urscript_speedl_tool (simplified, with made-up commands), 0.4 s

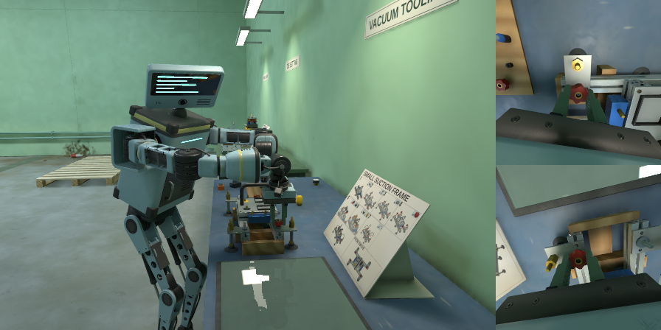R 106 429 1064, 0 100 0, -99 0 -11, 28. L 75 428 1413, 1 100 0, -16 0 -99, 28. Base. Camera 529, 0 20 98, 100 1 0

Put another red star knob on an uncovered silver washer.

right: speedl(in_tool([0.000, -0.002, 0.000, -0.01, -0.01, 2.14]), a=5)
right: rq_move(255)
left: speedl(in_tool([0.000, 0.001, 0.001, 0.02, 0.00, 2.12]), a=5)
left: rq_move(255)
set_base([0.000, 0.000, 0.000])
